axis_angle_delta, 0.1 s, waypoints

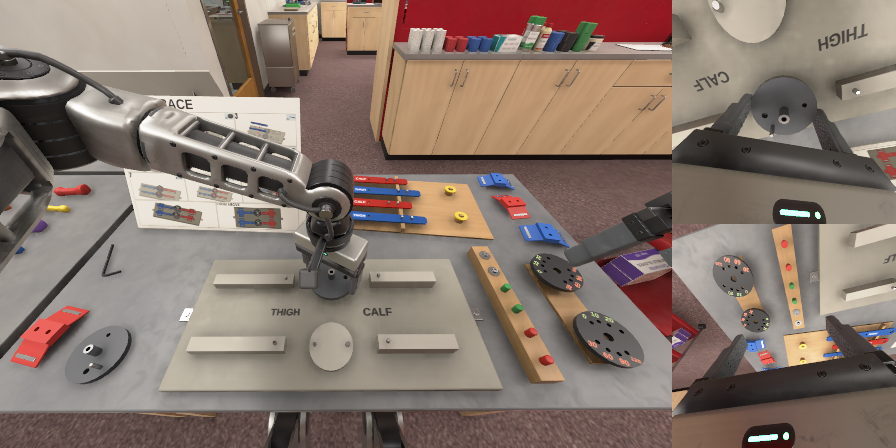R 275 -351 207, 22 0 -97, 0 100 0, 110. L 342 8 42, 0 0 -100, 50 87 0, 85. Base. Head 0 47. Camera 120 0 428, 68 0 -73, 0 -100 0

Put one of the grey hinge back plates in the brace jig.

right position: 0.0 0.1 0.0; rotation: -0.09 -0.30 -0.95 0.5
left position: 0.0 0.0 -0.5; rotation: 0.09 -0.24 -0.97 0.4; gripper: 7.5
base: 0.0 0.0 0.0
head: -0.1 -0.4
